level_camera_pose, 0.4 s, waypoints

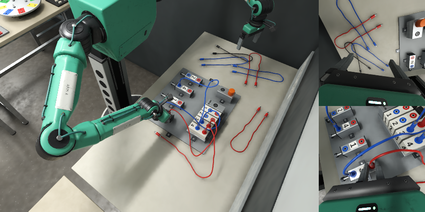R 41 893 570, 46 81 37, 63 1 -78, 20. L 472 746 929, -1 100 0, -86 -1 -51, 110. Base. Camera 956, 0 82 57, 100 1 0
R510723392546581537563501422020 L618686482499600500414499449110 B500500500

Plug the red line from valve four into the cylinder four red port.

R505706388533591526562500422020
